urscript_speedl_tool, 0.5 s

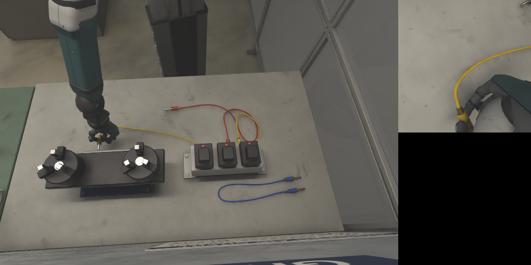R -375 803 304, -63 69 -37, 67 72 20, 3, tips 18 34 106, 19 59 108, 7 45 62. Base. Camera 844, -1 92 39, 100 1 0

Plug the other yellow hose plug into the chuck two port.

speedl(in_tool([-0.026, -0.005, 0.008, 0.03, -0.04, -0.02]), a=5)
rq_move(255)
set_thumb([0.000, 0.000, 0.000])
set_index([0.000, 0.000, 0.000])
set_middle([0.000, 0.000, 0.000])
set_base([0.000, 0.000, 0.000])
